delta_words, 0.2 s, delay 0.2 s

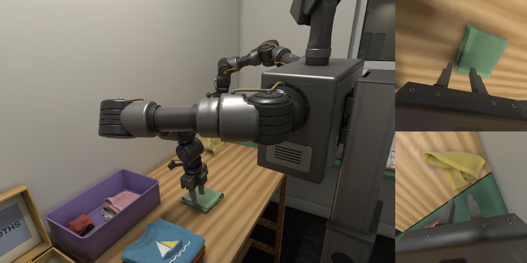R 112 476 1430, -8 99 11, -59 -14 79, 31. L -23 590 822, 9 99 13, 55 -16 82, 40. Base. Camera 662, -2 37 93, 100 4 0

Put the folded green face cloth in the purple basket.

R right 0 L left 13 down 37 away 20 tipaway 1 cw 3 open 12
